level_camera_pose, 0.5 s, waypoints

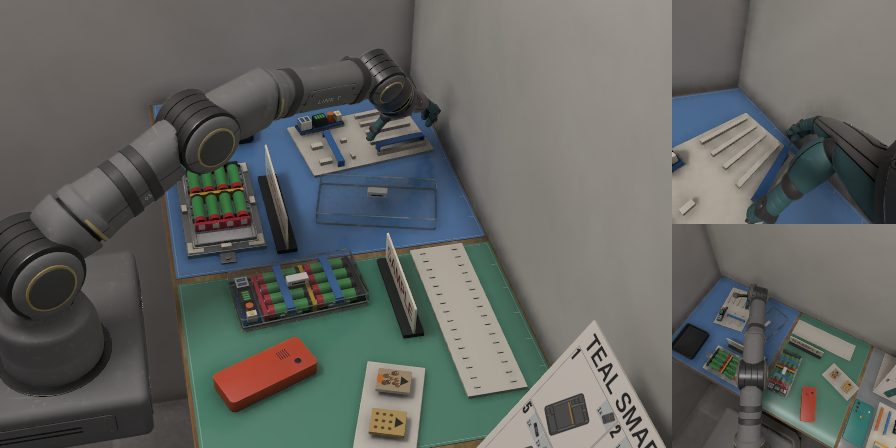R 112 999 1389, -21 94 28, 85 4 53, 81, tips 13 -15 100, 18 94 101, 4 95 103. Base. Camera 1043, 1 66 75, 100 -1 0
R528750597479594528585504553081t500500500i500500500m500500500 B500500500

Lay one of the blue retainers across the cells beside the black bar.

R528753597480594528585503553081t500499500
